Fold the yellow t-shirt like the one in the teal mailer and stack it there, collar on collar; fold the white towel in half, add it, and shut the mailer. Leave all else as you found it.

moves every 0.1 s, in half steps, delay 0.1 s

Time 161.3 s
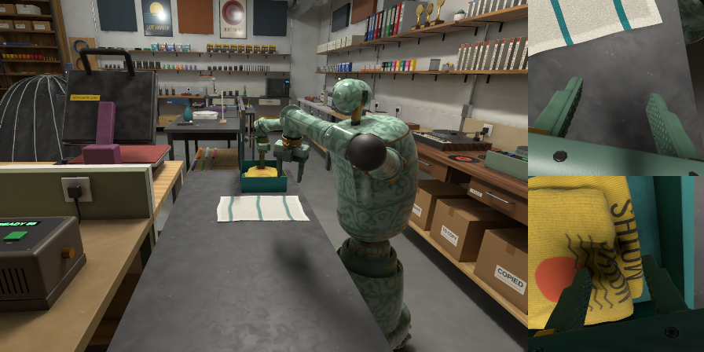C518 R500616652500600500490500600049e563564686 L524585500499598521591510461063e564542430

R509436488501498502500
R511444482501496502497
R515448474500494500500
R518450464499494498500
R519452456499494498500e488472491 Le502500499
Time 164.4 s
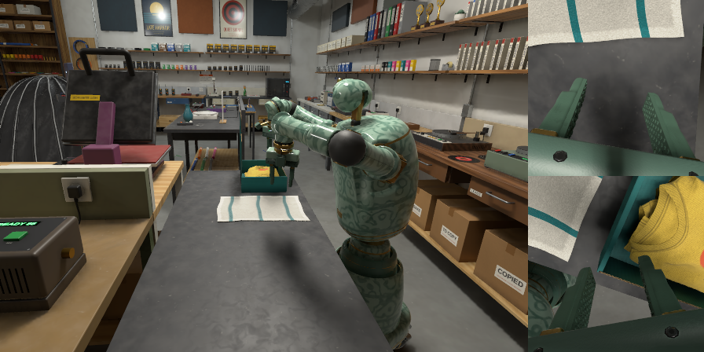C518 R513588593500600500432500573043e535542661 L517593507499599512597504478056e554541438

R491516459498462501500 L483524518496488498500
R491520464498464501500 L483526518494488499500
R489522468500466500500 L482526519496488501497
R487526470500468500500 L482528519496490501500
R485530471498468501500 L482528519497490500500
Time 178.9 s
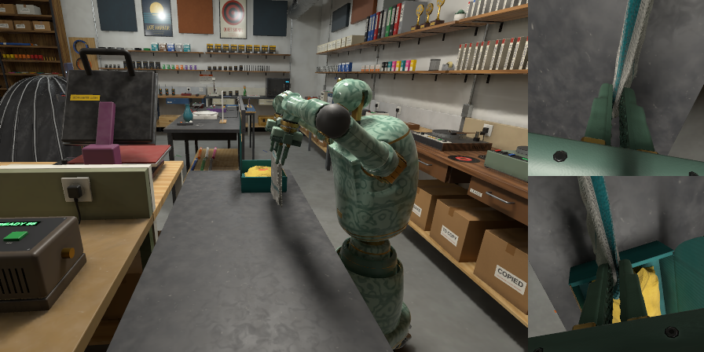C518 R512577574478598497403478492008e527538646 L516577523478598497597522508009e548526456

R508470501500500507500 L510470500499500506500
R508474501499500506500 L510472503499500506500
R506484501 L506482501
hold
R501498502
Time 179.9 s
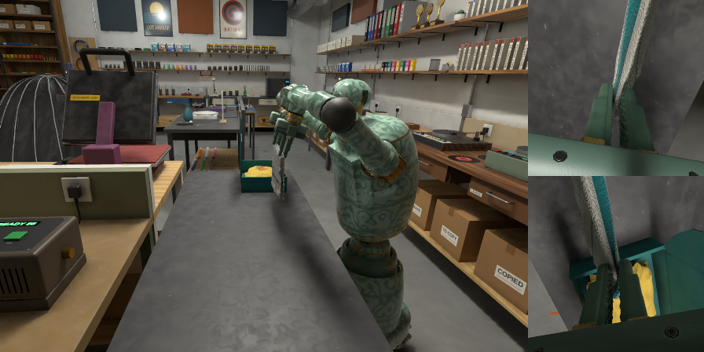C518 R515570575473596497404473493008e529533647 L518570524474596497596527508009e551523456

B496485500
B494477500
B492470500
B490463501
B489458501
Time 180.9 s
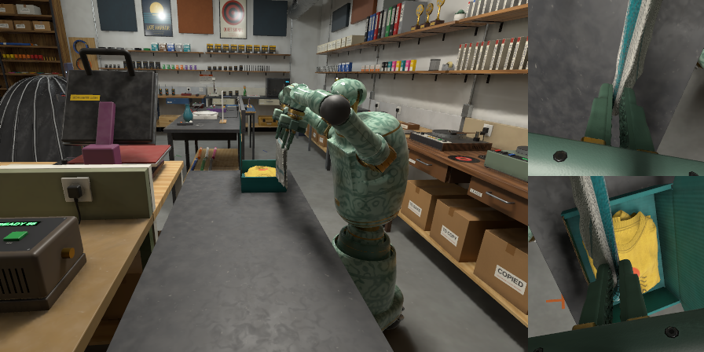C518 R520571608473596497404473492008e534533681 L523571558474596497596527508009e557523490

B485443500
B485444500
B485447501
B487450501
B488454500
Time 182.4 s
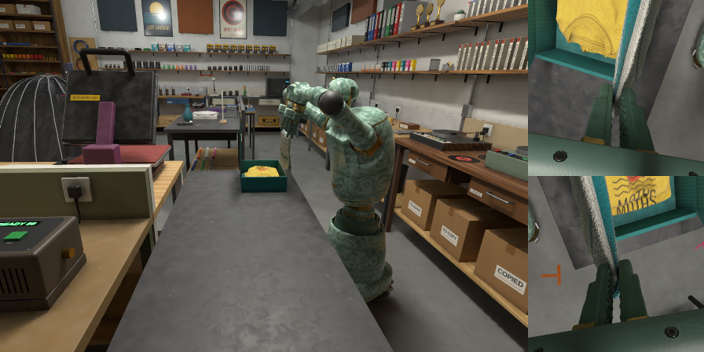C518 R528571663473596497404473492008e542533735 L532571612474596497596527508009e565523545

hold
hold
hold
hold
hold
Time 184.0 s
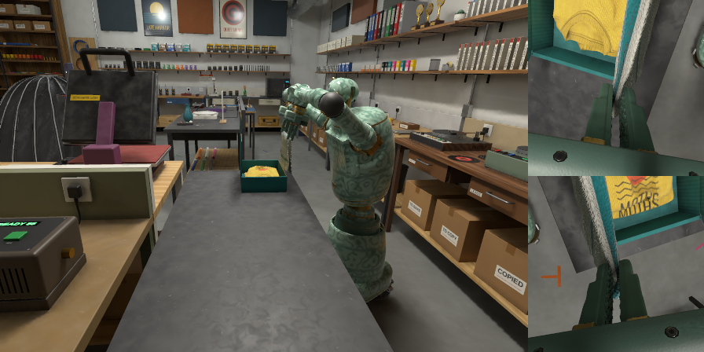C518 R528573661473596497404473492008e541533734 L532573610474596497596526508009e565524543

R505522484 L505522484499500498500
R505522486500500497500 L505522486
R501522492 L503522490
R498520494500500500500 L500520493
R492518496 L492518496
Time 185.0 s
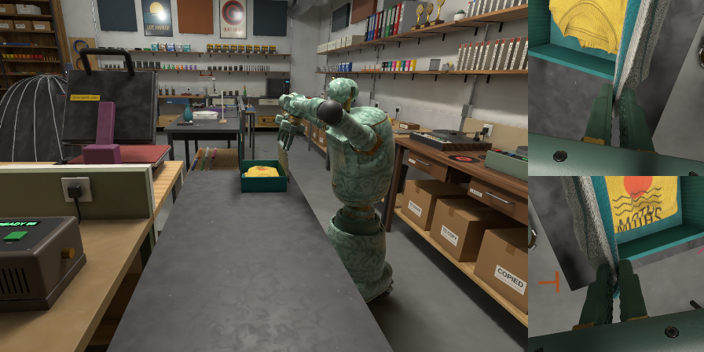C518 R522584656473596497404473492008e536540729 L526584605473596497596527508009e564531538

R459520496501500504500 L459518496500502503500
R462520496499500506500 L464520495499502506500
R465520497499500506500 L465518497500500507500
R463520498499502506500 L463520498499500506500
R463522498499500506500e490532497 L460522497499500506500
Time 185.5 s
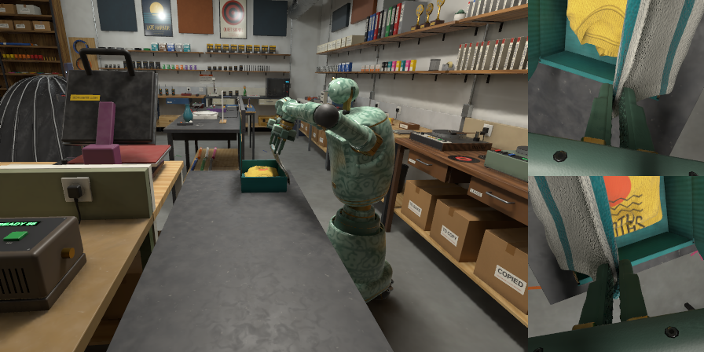C518 R512590655471596497405470492008e533547728 L516590604470595497595530507009e561534539

R462520496498500507500e490536497 L462522496499500506500
R465522497499500508500 L465520497499500508500
R465522497500500507500 L465522497499500508500
R465522497500500507500 L463522498499500508500
R465522497499500508500 L465522497500500507500
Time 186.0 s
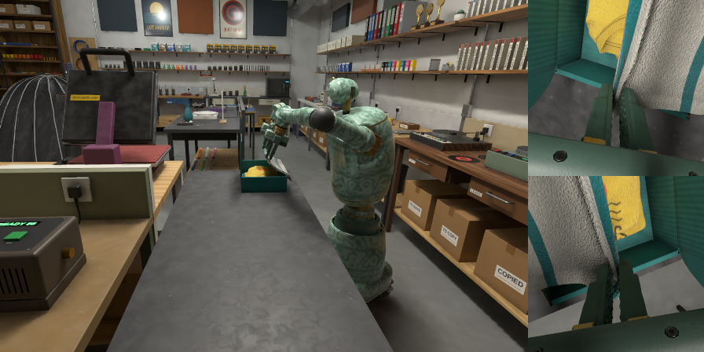C518 R502596654466594496406465493008e531555727 L506596603465594496593535507009e557538541

R466522495499500508500 L465522497499500508500
R469522496499500508500 L468522497499500508500
R469522496499500508500 L470522497499500508500
R470522497499500508500 L472520499500500507500
R473520498498500507500 L474522499500500507500
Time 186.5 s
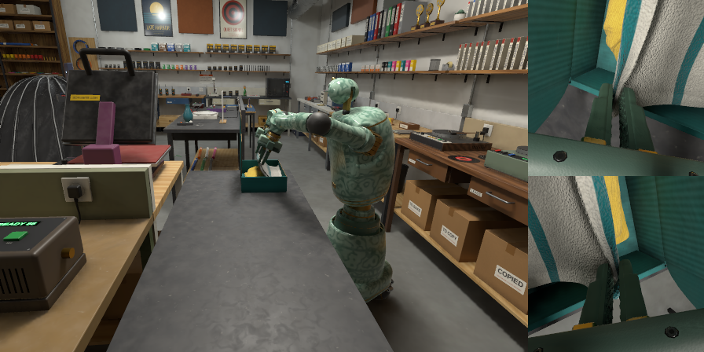C518 R493602653459591496409459493008e529562725 L497602602459591495591541506008e554542542

R476520498498500507500 L475520497500500507500
R479522499499500506500 L478522497499500506500
R479522499499500506500 L479520499499500506500
R480522497499500506500 L480522500499500506500
R482520499499500506500 L482522499499500506500
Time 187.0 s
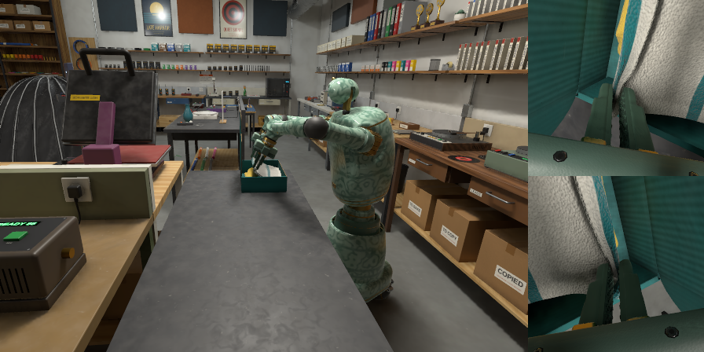C518 R486608653455589495411455494008e529568725 L490608602455589495589545506008e552547544

R483520498499500506500 L483520498499500506500
R484520499499500506500 L484520499499500506500
R486522498499500506500 L484520499499500506500
R487520500 L487518500
R492512499500498503500 L493512500500500503500
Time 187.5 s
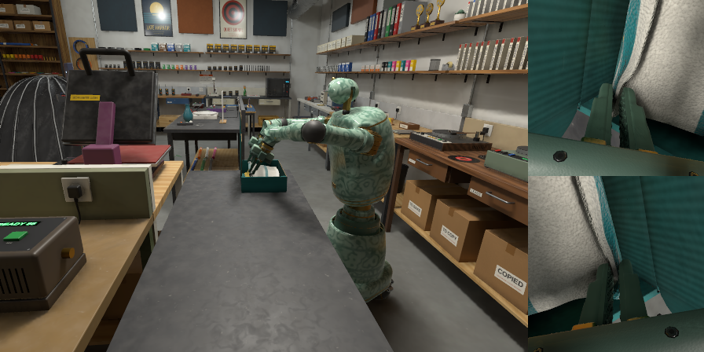C518 R482614652451587495413451494008e529573724 L486614601451587494587549506008e550551545

R497502500 L497504500
L500498500501500502500
L502498499
hold
hold
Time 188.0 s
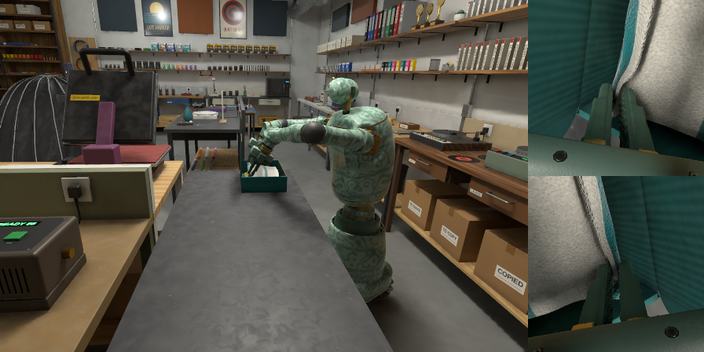C518 R481615652451587494414450493008e529575724 L485615601450587495587550506008e550552545

hold
R501508502501502504500 L500508500501500504500
R501518502499502508507 L500516500500500507507
R503516500 L503514500499500506500
R502504499500500503515 L503504500500500503510
R500496500 L500498500
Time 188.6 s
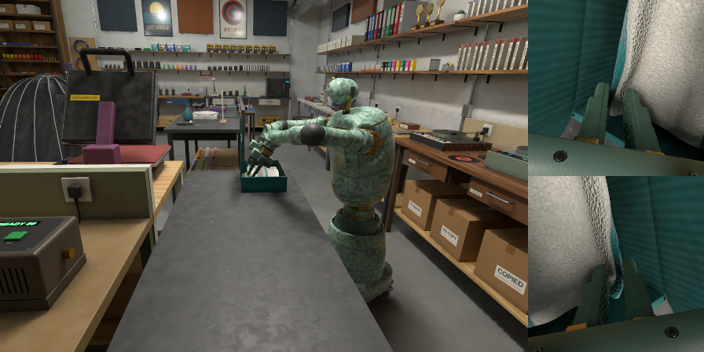C518 R481618652447585494415447494015e529577725 L485617601448585495585553506016e550554544

R500496500500500500509 L500498500500500500509
R500496500 L498496501
R500494500 L500492500
R504488499 L504486499
R510480500502500499500 L510480500500500497500
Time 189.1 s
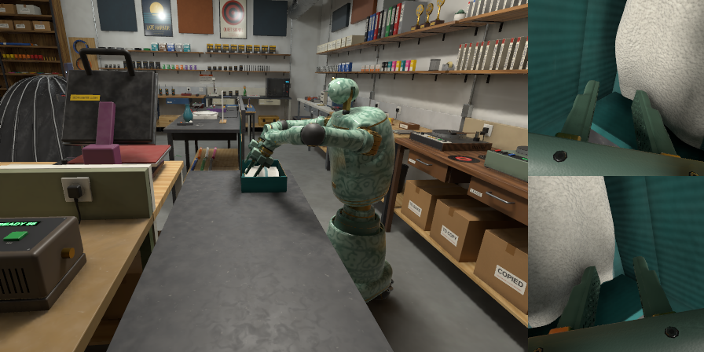C518 R481617652447585494415447494034e529576724 L485617601447585495585553506033e550553544

R517470502500500497500 L517472502
R521464504500500497503 L522464503500500497503
R525458503500500497503 L525458503500500497500
R525458503500500497500 L526460501
R517472502500500497500 L518474501
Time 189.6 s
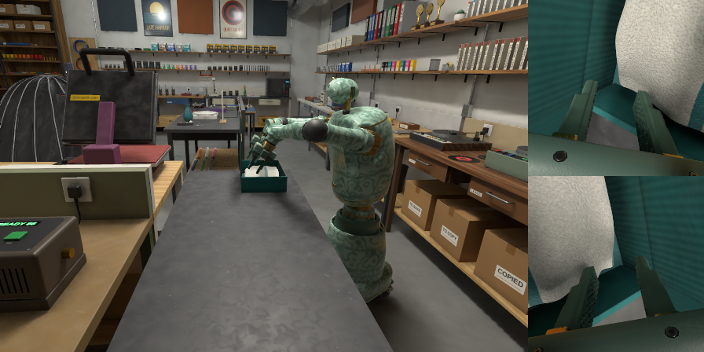C518 R485609653449586495414449494037e529571725 L489609602449586495586551506036e552549543

hold
L501498502499500498500
hold
hold
hold
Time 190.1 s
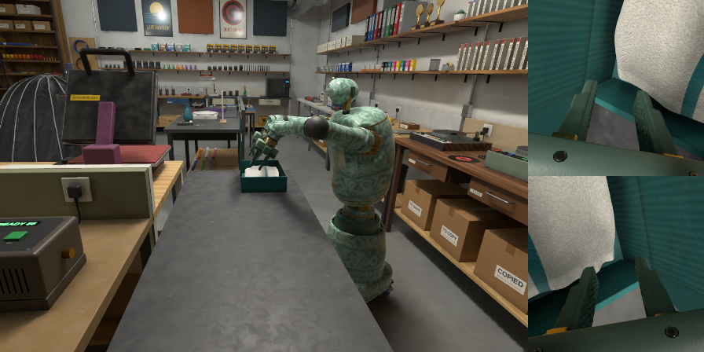C518 R487606653450586495414450494037e529568726 L491606602450586495586550506036e553546543

R510490503497500500500 L509492498503500500500
R516482505 L516482498504500499500
R522476509497500500500 L522476496504502499500
R522476509496500498500 L521476494504502499500
R518476511494500499500 L520476493506500501500
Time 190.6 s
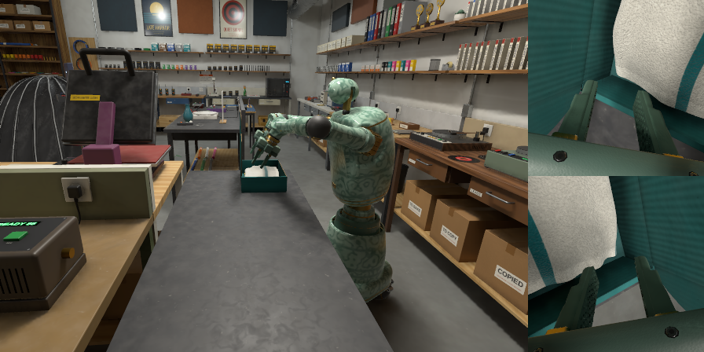C518 R490603654450586493414450495037e530566728 L494603602450587497586550507036e555545540

R518476511494500499500 L520476493506500501500
R518474514496500498500 L520474490504502499500
R516474515496500498503 L519474488504502499503
R515472516496500498500 L516472488504502499500
R513472518494500499500 L515472486506502501500
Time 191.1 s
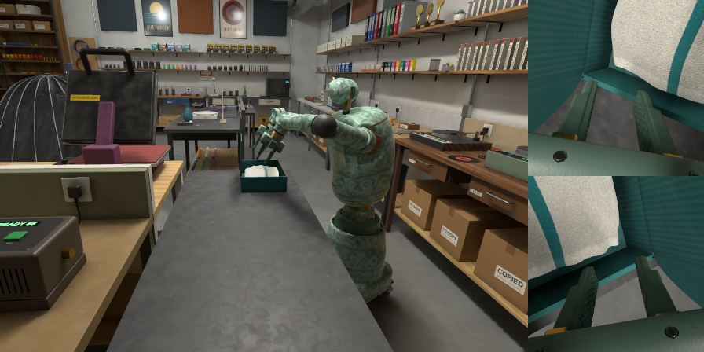C518 R494597657451587489413451497040e532563733 L498597599450587501586550508037e559543535

R510470520494500499500 L514470485507502500500
R507470520493500498500e513496523 L511468482507500500500
R504468522492500496500e514498525 L507468477509500498500
R499466526488500494500 L505468476513502498500
R496464531482500493500 L501464469519502496500
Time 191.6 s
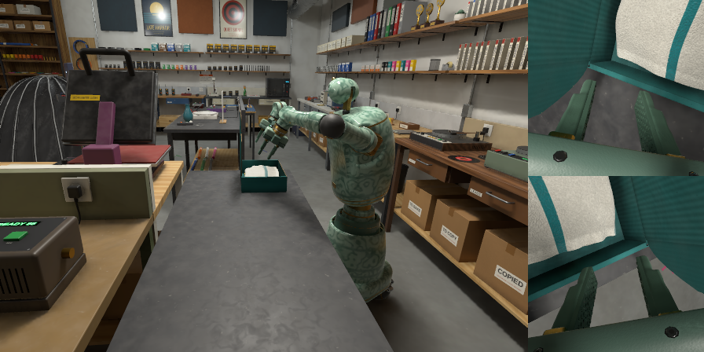C518 R496589662453587484412452500040e536561739 L501589595451587507587549510039e565542529

R492462536478500491500 L500462460522500493500
R488462544477500490500 L498460454524500495500
R485460546477500490500 L495460451524502495500
R485460546477498490500 L494460449525502493500
R484462545477498490500 L491462449525502493500
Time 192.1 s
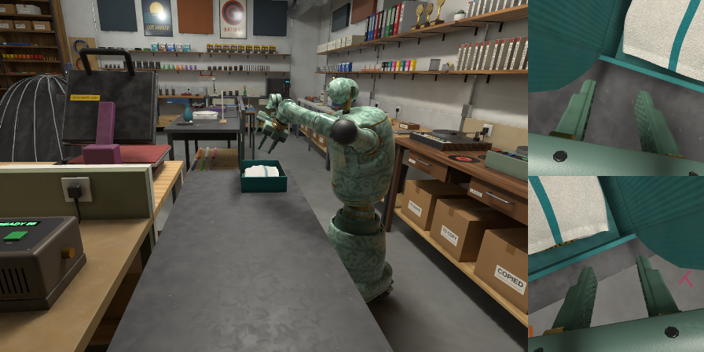C518 R494580672459586468409460508040e543562750 L501580584455586525589542518039e575546519

R482468539477500490500 L489466458525500493500
R480470533477500490500 L486470465525500493500
R481476524479500489500 L485476476521500491500
R484482515483498488500 L485480486516500491500
R482484509489498488500 L482484493514500489500
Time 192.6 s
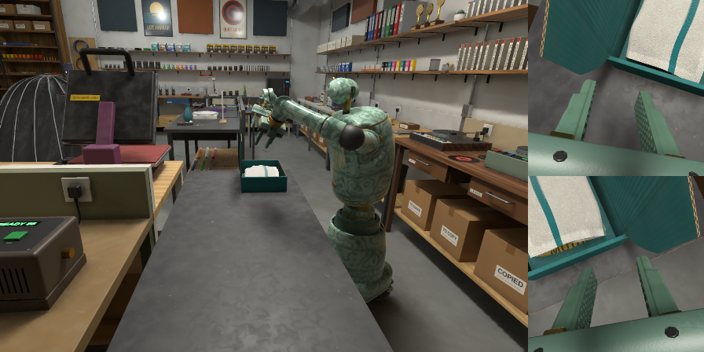C518 R489571682468581450405471514040e547564756 L498571574460581544591531526039e579550516

R479486506493498488500 L479486496512500489500
R477486503495498486500 L475488494510500487500
R474488502493500488500 L475488494509500488500
R474490502493500488500 L475488497509500488500
R474490502494500489500 L475490497509500488500
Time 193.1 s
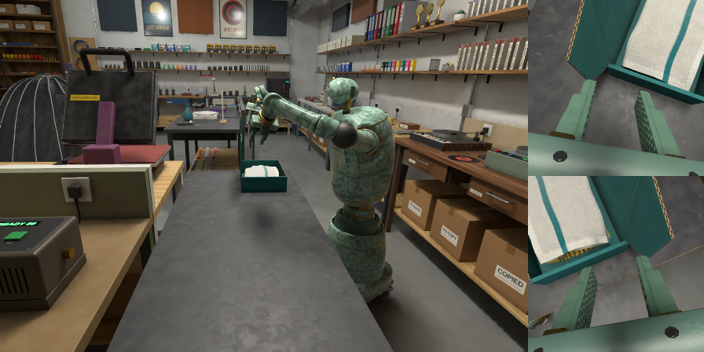C518 R483568683478580443402483514040e544562751 L492568572469579552594518528039e573549520

R473492501494498489500 L474492495509500488500
R473492501494498489500 L474494495507500490500
R474494499494500492500 L472494496507500490500
R474494499494500492500 L473494498507500492500
R473496498496500491500 L473496498507500492500
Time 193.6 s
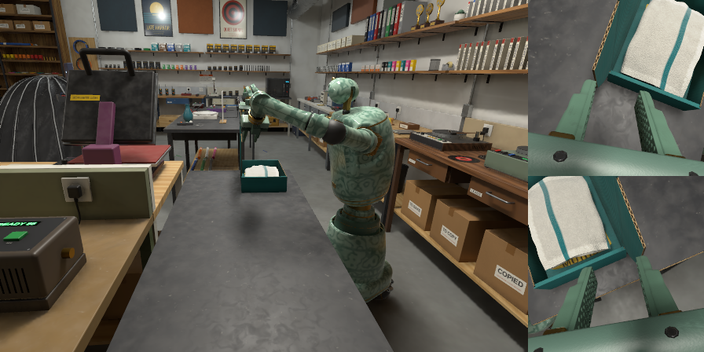C518 R476566684487578439401494514040e539560744 L485566571477578558596506529039e565547528

R475498497497498492500 L475498497507500492500
R486500498496500495500 L484498499504500495500
R496498501499500498500 L496498501
L503496500500500500500
hold
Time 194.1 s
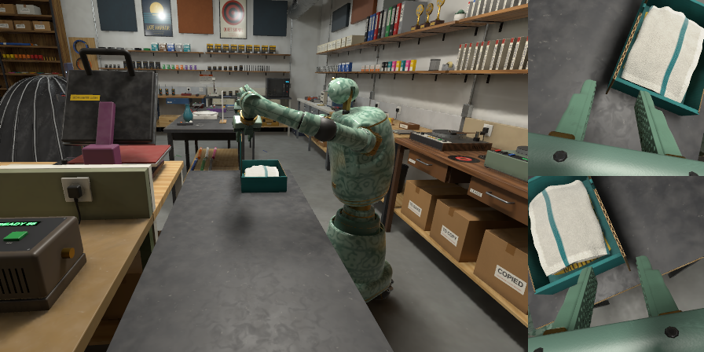C518 R470566683492576436401500513040e535558738 L479566570481576562596500529039e559546535

hold
L501500502
hold
hold
R501498502
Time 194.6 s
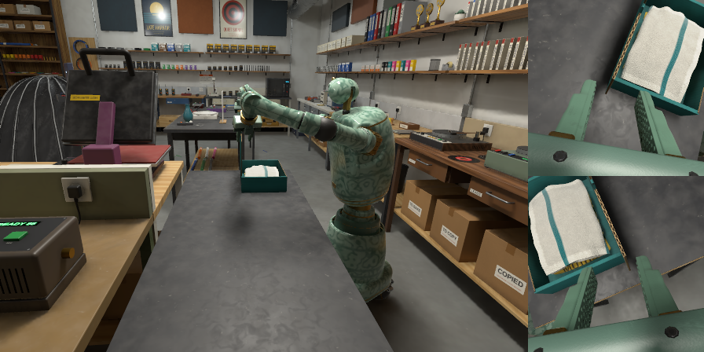C518 R471566683492577436401500513040e535558738 L480566570482576562596500529039e559546535

hold
hold
hold
R502510489 L497510510
R501524479500500500497 L496524521500500500497
R499532473 L495532526
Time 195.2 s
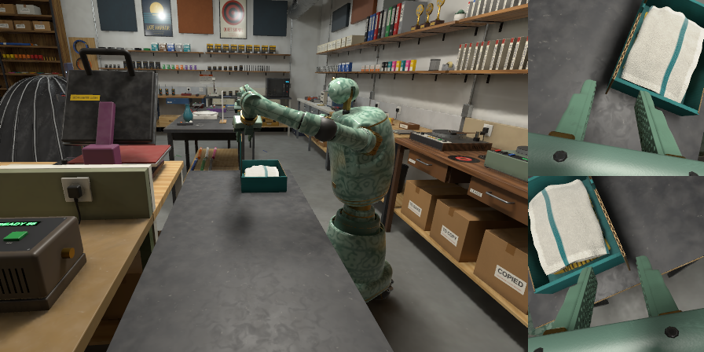C518 R471566683492577436401500513040e535558738 L479566571481576562596500529039e558546535

R499532473 L495530526
R499530473 L496530528
R499530473500500500496 L496530528500500500497
R499528476 L495528524
R497526477 L494524522500500500497
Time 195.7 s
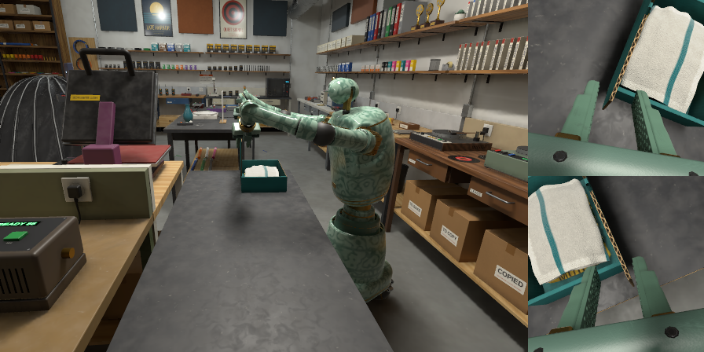C518 R470575676492577436401500513033e534563737 L478575578482577562596500529033e557551534

R498520481 L496520518
R498514487498500501492 L497514512498500501495
R498508494 L496506505
R498502497500500500494 L497502502500500500493
R497500500 L497500500
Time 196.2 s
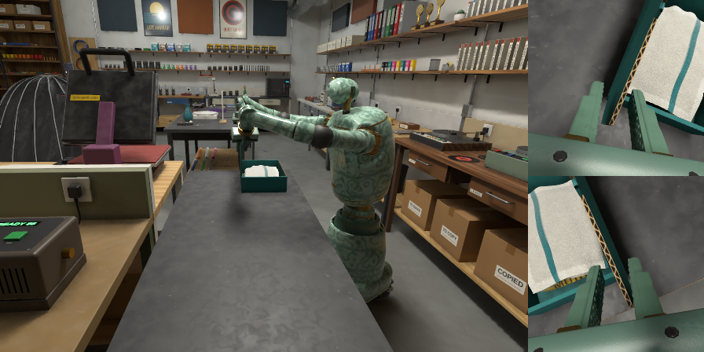C518 R469580671492576436401500513025e533567735 L476580582482577561596500529025e556553536

R497498500500502500494 L497500500500500500494
R498498501
L500498500
hold
R500498500
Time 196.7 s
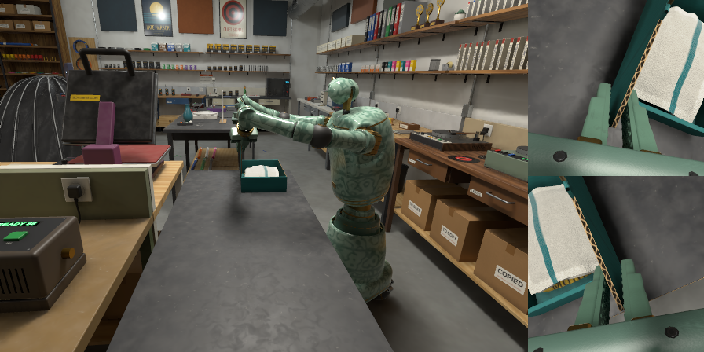C518 R468580671491576436401500514013e533566735 L475580582482577561596500529013e555553537

hold
hold
R508498501500508503500 L504500499501490502500
R514498502501516504500 L510500500501482504500
R517498502501520504500 L516498501501478504500e534500459
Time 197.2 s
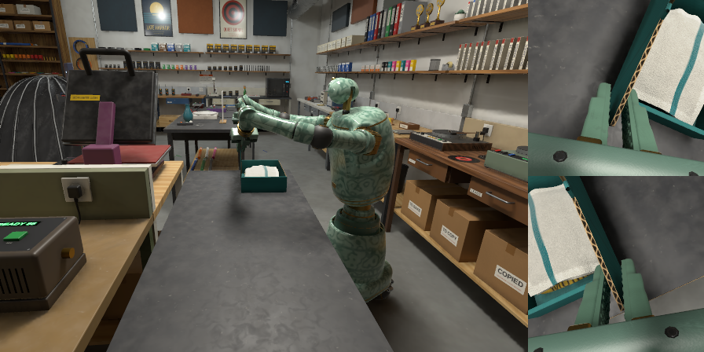C518 R469580672488576436401499517013e533567736 L475580582479576561594500533013e556554535

R516500501500522503500 L517496502501476504500
R513500500500524503500 L514498502501476502500
R513500500500524503500 L514498502501478502500
R513500498498522504500 L514498505500478503500
R513500498498522504500 L514498505501476504500
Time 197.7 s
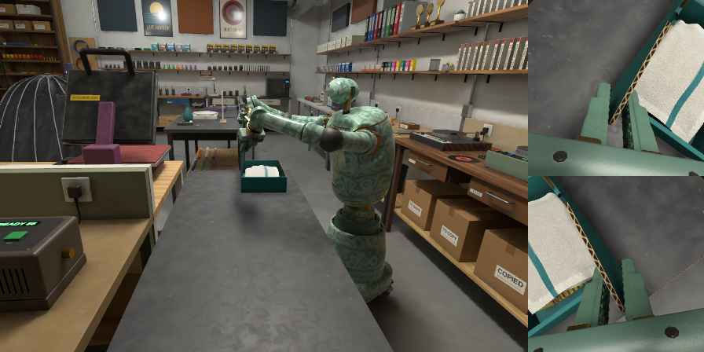C518 R472580672474576440407497537014e538568744 L479580582465575555586503551013e563554526

R515500496497524502500 L515498506501476504500
R515500496498524501500 L515498506502476503500
R516500495498524504500 L513498508502476503500
R515500494498526504500 L513500508501474504500
R515500494498528504500 L514500509501472504500
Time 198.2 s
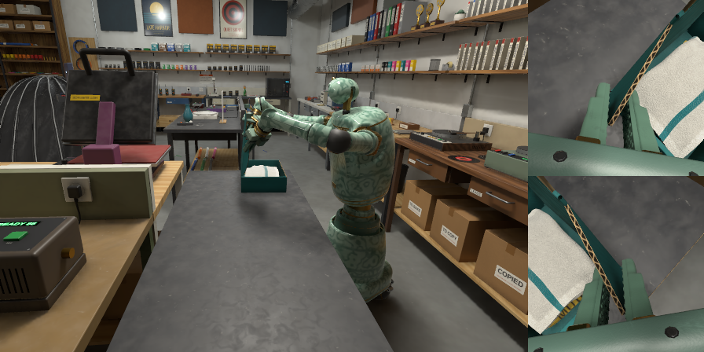C518 R475580671459574446417495556014e542569749 L482580583451574547572505569014e569554521

R515500494498528504500 L514500509502472503500
R517500492498528504500 L514500509502472503500
R515500494498528504500 L514502509501472504500
R514500492496528505500 L513502510501472504500
R514500492496530505500 L513502510502472503500
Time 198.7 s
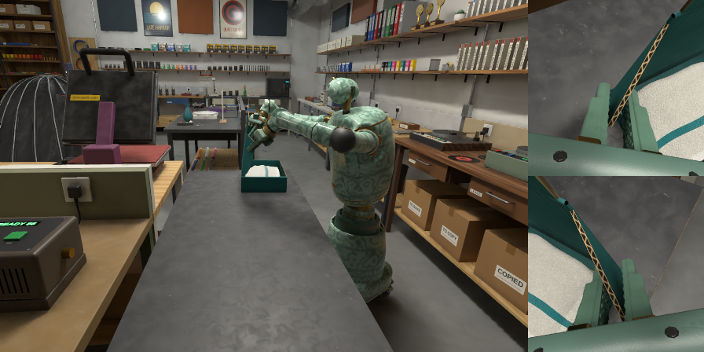C518 R479581670445571457434494575014e544567752 L486581585438571534553506585013e573553519

R514500492497530502500 L511502512502472503500
R512500493497526502500 L510502510502472503500
R508500494498516504500 L508500507501482502500
hold
hold
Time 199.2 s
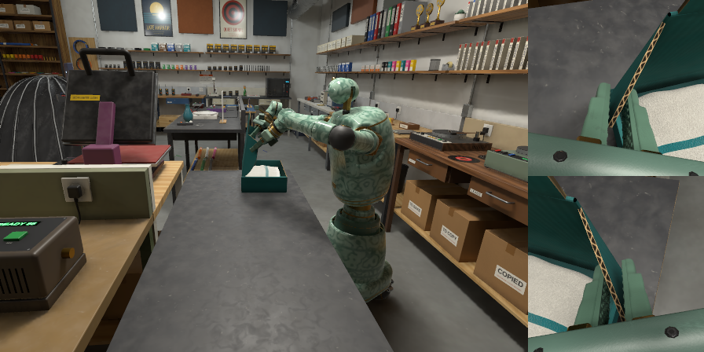C518 R482581669435568467450495587013e543566750 L488581587431569522534505594013e572551520

R502500499502500499500
hold
hold
R509500498500508500500 L504500505500494503500
R515500496498516501500 L506502508500490503500
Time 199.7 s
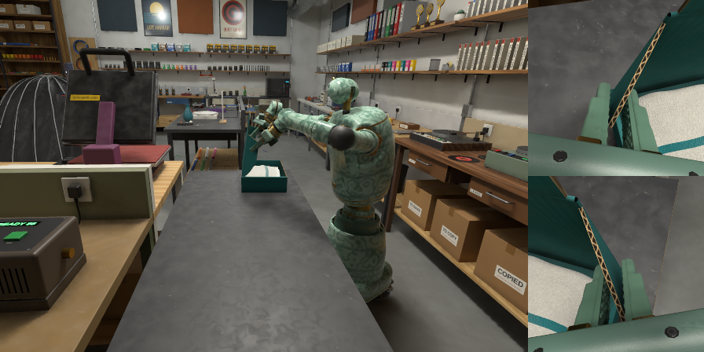C518 R482581669435569467451495587013e543566750 L488581587430568522534505594013e572551520

R519500496498520504500 L509504508501486502500
R519500496498522504500 L509504508501486502500
R516500495497524502500e488480481 L509504508501484502500
R514500492497524502500e486478478 L507504510502484503500
R513500490500522503500 L507504512501482502500
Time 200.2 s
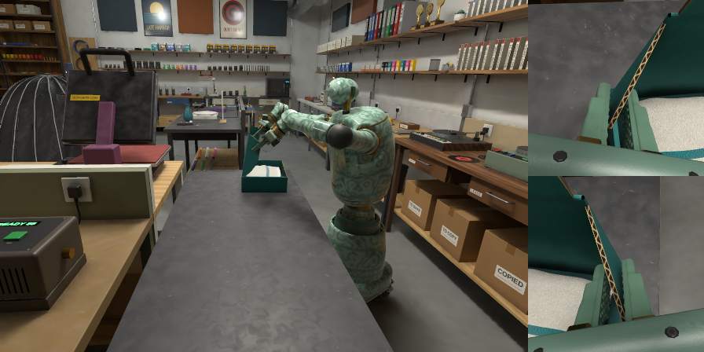C518 R486582668428566478468497595013e541563748 L490582589426566514522504597013e571550521

R510500490500520503500 L507502512501482502500e483482520
R506500488498518501500 L505502514501482502500
R506500485497518502503 L506502515502482503504
R508502484 L506502515500488503500
R508502481500504503506 L506502518500494503500
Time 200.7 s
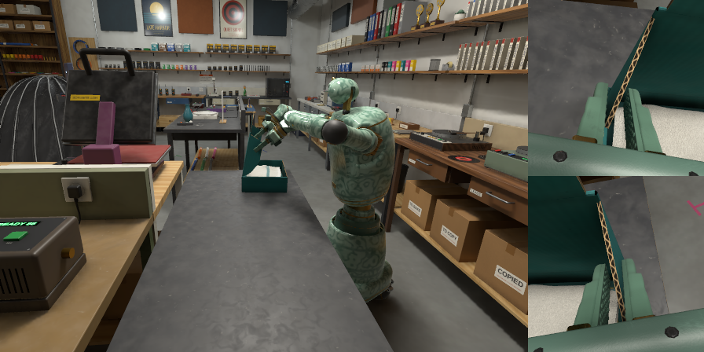C518 R488582665424564489485498599017e537559742 L492582593423564504507502600017e567547525

R507502480 L503502518
R507500480501500502503 L503502518498500501507
R506500478 L503502518
R506500481500498503503 L503502518500500503503
R504500482 L502500516
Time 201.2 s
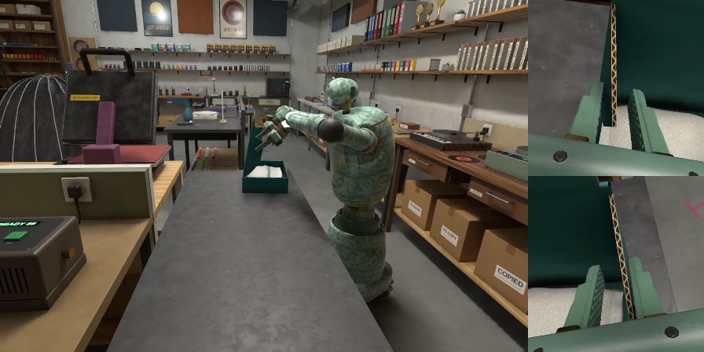C518 R489583661423563491486498599029e535558737 L492583597422563503505502600029e564546529

R505502484 L501500514
R502500483501498502500 L501500514498502501500
R504500485 L500500513
hold
R502500493500498500503 L500500503500502500503
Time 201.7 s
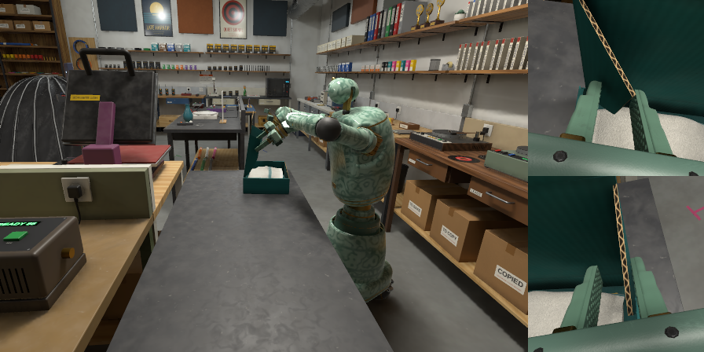C518 R490583658422562491486497599029e533557734 L492583600421562502505503600029e562545531

L501500502
hold
hold
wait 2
R506498501500496497500 L500500497
R508498501502490496500 L504498495500502497500
